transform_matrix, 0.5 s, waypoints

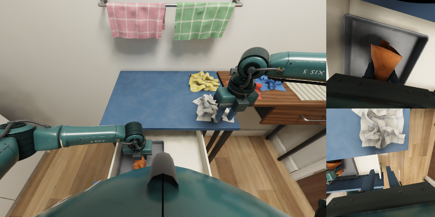R 410 -220 285, -2 1 -100, 8 -100 -1, 32. L 356 99 58, 0 0 -100, 0 -100 0, 27. Base. Head 0 48. Camera 108 0 666, 67 0 -74, 0 -100 0
right matrix: 0.996 0.085 -0.015 0.410 0.085 -0.996 0.012 -0.220 -0.014 -0.013 -1.000 0.285; gripper: 0.032
left matrix: 1.000 0.000 0.001 0.356 0.000 -1.000 -0.003 0.099 0.001 0.003 -1.000 0.058; gripper: 0.027
base: 0.000 0.000 0.000
head: -0.002 0.838

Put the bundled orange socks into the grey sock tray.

left matrix: 1.000 0.001 0.004 0.357 0.001 -1.000 -0.004 0.099 0.004 0.004 -1.000 0.042; gripper: 0.025
head: -0.002 0.837
